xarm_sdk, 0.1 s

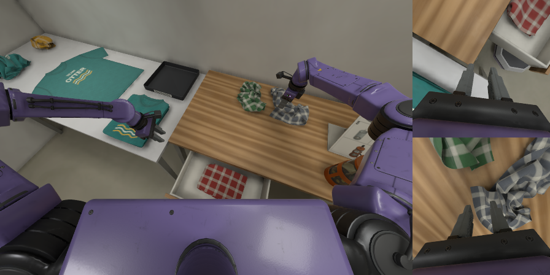R 620 -409 960, 8 -6 -99, 80 -60 10, 36. L 423 213 951, 3 -37 -93, -100 0 -3, 31. Base. Head 0 62. Camera 114 0 1522, 47 0 -88, 0 -100 0
right.set_servo_cartesian([619.7, -409.5, 960.3, 174.1, -0.1, 53.1])
right.set_gripper_position(321)
left.set_servo_cartesian([423.4, 213.0, 951.3, -178.0, -21.9, -90.8])
left.set_gripper_position(276)
base.move(0.0, 0.0, 0.0)
head.move(0.1, 62.0)

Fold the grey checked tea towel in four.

right.set_servo_cartesian([622.0, -409.5, 952.1, 174.5, 0.2, 53.1])
right.set_gripper_position(384)
left.set_servo_cartesian([423.5, 213.2, 951.2, -178.0, -21.9, -90.7])
base.move(0.1, 0.0, 0.0)
